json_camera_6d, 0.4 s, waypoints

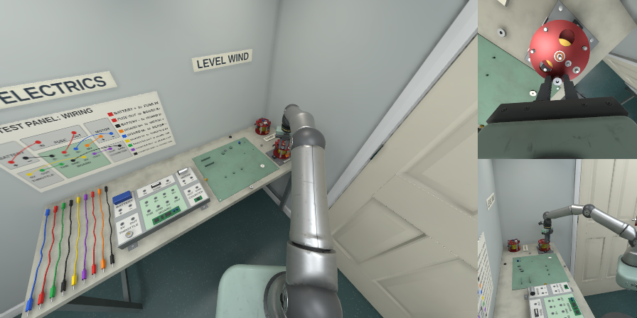R 260 -74 941, 0 70 71, 97 17 -17, 23. Head 2 45. Camera 719, 0 -70 -71
{"arm": {"position": [0.260, -0.074, 0.941], "rotation": [0.243, -0.691, 0.681, 0.970, 0.174, -0.169], "gripper": 0.023}, "head": [0.039, 0.792]}

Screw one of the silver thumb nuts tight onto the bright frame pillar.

{"arm": {"position": [0.260, -0.073, 0.942], "rotation": [-0.609, -0.566, 0.556, 0.794, -0.432, 0.429], "gripper": 0.023}, "head": [0.038, 0.792]}
